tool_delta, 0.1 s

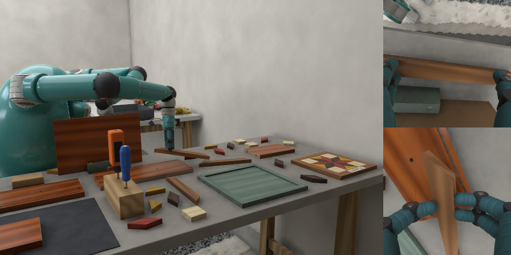R -94 364 1241, 3 98 -20, -10 20 97, 21, tips 0 -22 131, 12 17 130, -12 16 129. L -345 395 1299, 9 99 5, 82 -10 56, 126, tips 0 75 145, 12 -75 146, -12 -75 146. Base. Camera 432, 0 21 98, 100 1 0

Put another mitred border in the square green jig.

R500500500500500500485t500513492i500491495m500491496 L500502507498500500500i500501500m500501500 B500500500
